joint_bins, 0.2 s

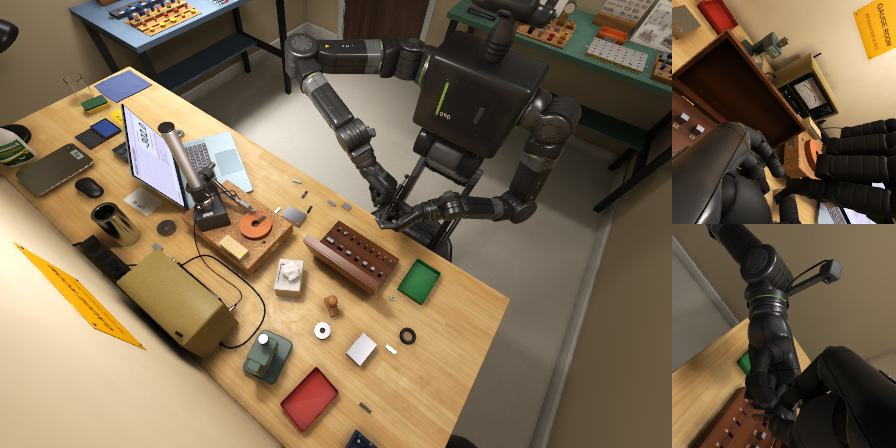R joints 98 48 -104 118 104 -37 -44, 387 -58 965, 24 14 -96, -17 98 10, 0, tips 15 39 124, 16 53 126, 6 44 67, -10 41 60, -22 40 54. L joints 0 14 -33 122 24 -32 94, 388 -59 944, 16 -99 3, -94 -15 31, 10, tips 18 -29 106, 18 -65 108, 6 -43 69, -10 -40 60, -22 -39 54. Torso joints 304. Base. Camera 926 139 1712, -45 -29 -84, -59 80 4

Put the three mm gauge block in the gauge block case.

128 128 128 128 128 128 128 0 128 128 128 128 128 128 128 128 128 128 128 128 128 128 128 127 130 129 130 128 127 128 27 128 128 128 128 128 128 128 128 130 128 128 131 128 128 129 128 128 128 128
